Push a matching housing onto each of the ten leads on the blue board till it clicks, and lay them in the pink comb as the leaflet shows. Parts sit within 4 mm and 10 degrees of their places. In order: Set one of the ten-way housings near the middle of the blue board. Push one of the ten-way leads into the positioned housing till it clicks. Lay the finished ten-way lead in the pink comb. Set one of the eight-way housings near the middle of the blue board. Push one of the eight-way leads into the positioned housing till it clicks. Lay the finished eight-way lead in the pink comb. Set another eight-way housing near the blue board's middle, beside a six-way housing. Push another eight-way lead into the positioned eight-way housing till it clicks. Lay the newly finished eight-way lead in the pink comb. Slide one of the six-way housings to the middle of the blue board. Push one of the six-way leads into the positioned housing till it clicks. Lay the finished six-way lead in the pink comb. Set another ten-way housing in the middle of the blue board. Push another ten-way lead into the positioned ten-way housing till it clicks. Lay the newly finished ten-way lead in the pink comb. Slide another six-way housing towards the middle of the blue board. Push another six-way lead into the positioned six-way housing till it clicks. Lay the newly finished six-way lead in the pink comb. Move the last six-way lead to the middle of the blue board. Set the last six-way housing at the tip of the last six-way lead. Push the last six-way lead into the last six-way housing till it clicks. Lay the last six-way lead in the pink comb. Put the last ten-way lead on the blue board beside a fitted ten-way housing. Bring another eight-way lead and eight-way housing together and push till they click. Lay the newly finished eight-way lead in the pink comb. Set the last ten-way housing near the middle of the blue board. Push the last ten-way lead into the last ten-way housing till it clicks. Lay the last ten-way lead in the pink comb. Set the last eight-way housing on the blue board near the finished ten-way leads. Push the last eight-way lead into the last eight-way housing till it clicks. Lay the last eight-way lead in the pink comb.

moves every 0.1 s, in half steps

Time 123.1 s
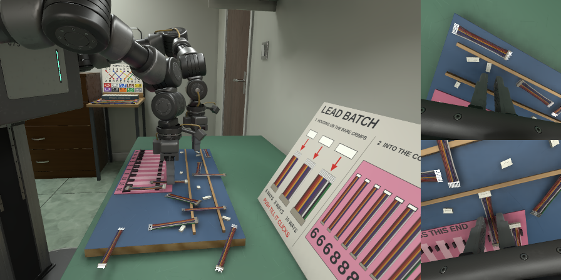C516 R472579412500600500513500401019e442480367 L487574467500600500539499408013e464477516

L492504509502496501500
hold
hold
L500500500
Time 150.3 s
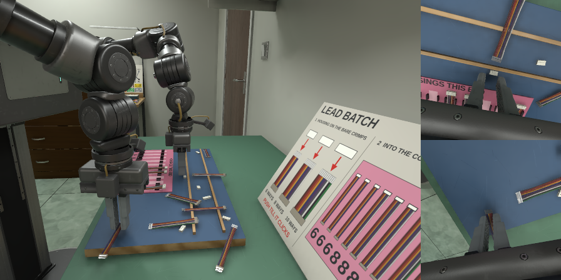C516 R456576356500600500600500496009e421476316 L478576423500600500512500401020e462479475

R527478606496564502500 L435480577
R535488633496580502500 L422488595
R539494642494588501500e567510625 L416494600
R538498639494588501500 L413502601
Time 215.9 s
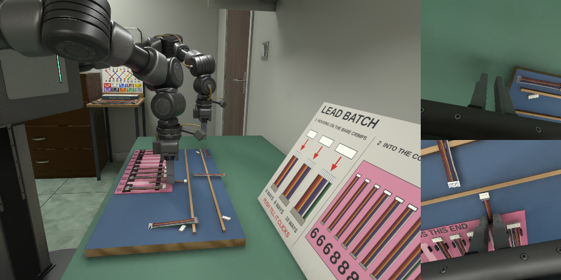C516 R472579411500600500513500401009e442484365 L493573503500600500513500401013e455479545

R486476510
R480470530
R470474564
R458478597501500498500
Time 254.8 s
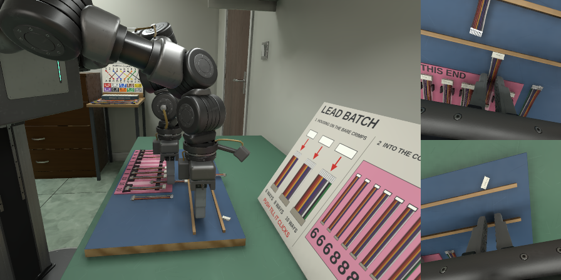C516 R494577368500600500513500401014e439483350 L472580412500600500513500401014e458482465

hold
L497496501e499490502
L490486501e497480501
L485476509e501476513
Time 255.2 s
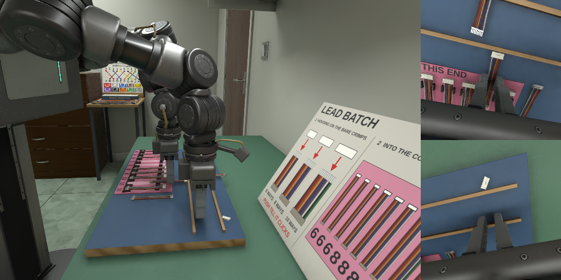C516 R494577368500600500513500401014e439483350 L472579412500600500513500401013e458480465

L480470523
L473474552
L465480580
L453488601500500500500
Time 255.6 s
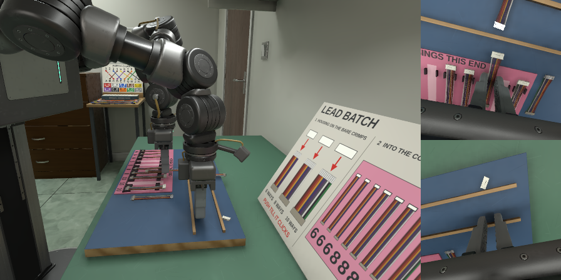C516 R494577368500600500513500401014e439483350 L467574418501600500513500401013e461475475

L449494608
R500500500 L447500607e514484592
L450504606
L457510591500500500500
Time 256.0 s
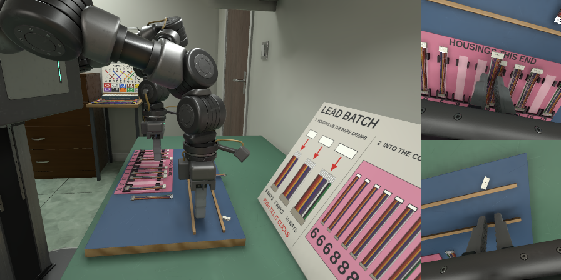C516 R495577368500600500513500401014e439483350 L456573442501600500513499401013e464472493

L466516571
L478518545
L490518520
L498514503
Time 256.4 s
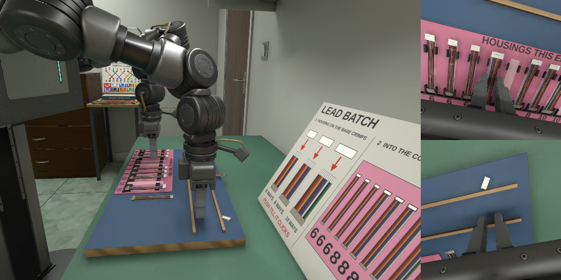C516 R494577368500600500513500401014e439484350 L452576452501600499513499401013e465474502

L500508500
hold
hold
hold
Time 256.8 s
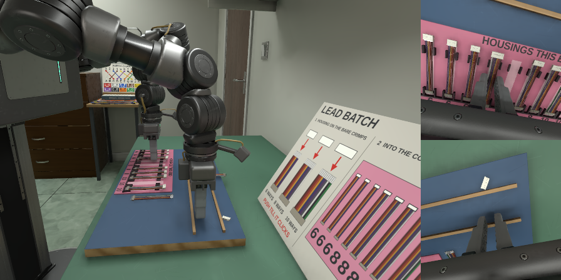C516 R495577368500600500513500401014e439484350 L452577452501600500513500401013e465475502

L500506500
L501510498501500498500
L501512498
L500506500500500500514
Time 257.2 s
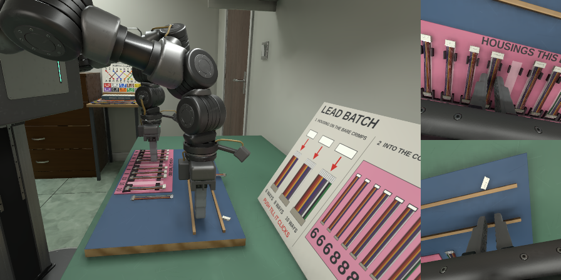C516 R495577368500600500513500401014e439484350 L452579452502600500513500401013e465476501

L500504500500500500506
hold
L500500500
L500498500
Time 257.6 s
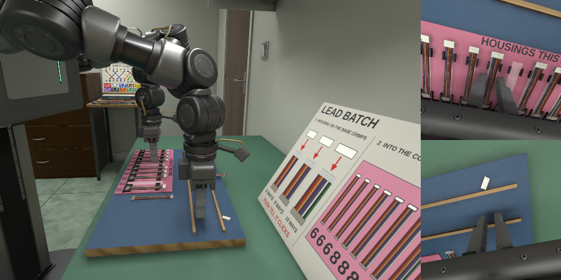C516 R495577368500600500513500401014e439484350 L452579452502600500513500401019e465477501

L500490500
L502482501500502500481
L514474512500514500500
L530474527502530501500
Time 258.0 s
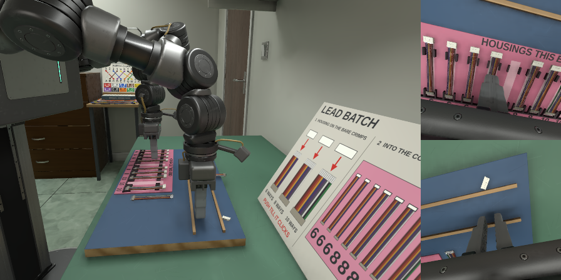C516 R495577368500600500513500401014e439484350 L452577452502600500512500401000e465474502

L557476549502552501500e492474557
L577484565501572503500e489476572
L590490575499582502500e486480577
L590496575499584502500
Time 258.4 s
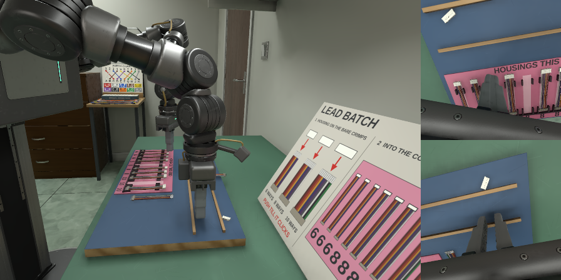C516 R495577368500600500513500401014e439484350 L466573464500600500467500406000e463470515

L593498577500586500500
L589502572502584501500e493514551
L570504558503568499500e497518534
L549506542501548498500e499520523
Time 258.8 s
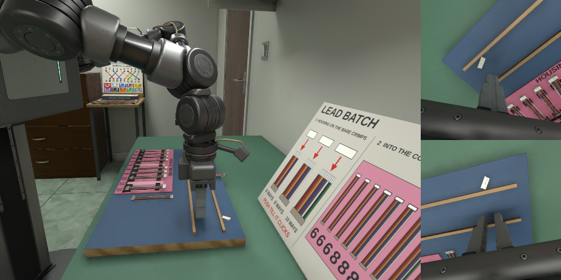C516 R495577368500600500513500401014e439483350 L483573477500600500423500436000e461471525

L525504521501526498500e500510512
hold
L500500500
hold
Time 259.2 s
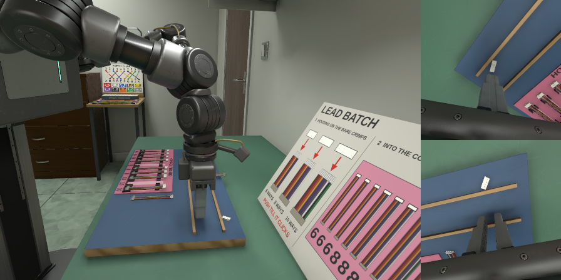C516 R495577368500600500513500401014e439483350 L486574480500600500416500445000e461472526

hold
L500512486
L499524476
L498530477
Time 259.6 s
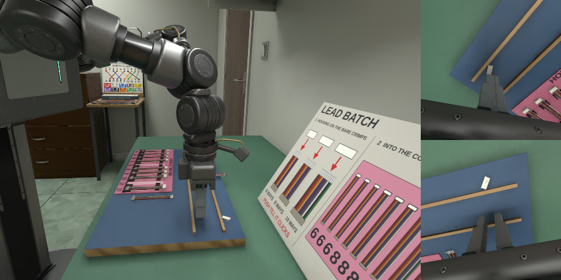C516 R494577368500600500513500401014e439483350 L486577477500600501416500445000e462474524

L499522490
L501514498
L500508500
L500504500
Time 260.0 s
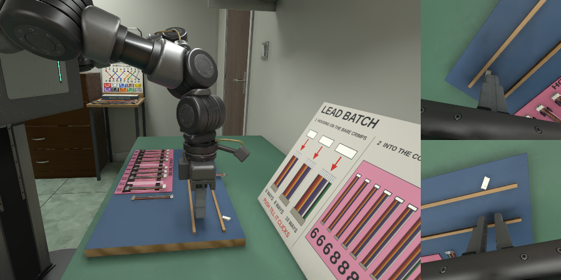C516 R494577368500600500513500401014e439483350 L486579477500600501416501445000e463477523

L498502499500498500500
L498502499499484502500
L499502497499466502500
L499502494498434499500
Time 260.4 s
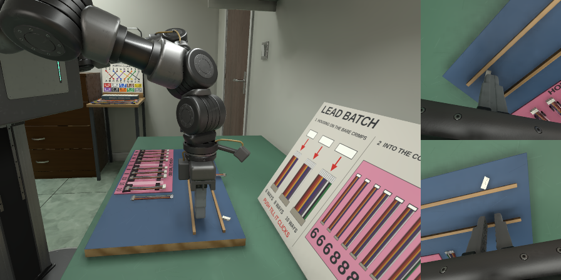C516 R494577368500600500513500401014e439483350 L486579476500600500423500437000e463477523

L498502492500406500500
L499502490500388500500e503518499
L499502490500380500500e503518499
L501502491500382500500e503520499
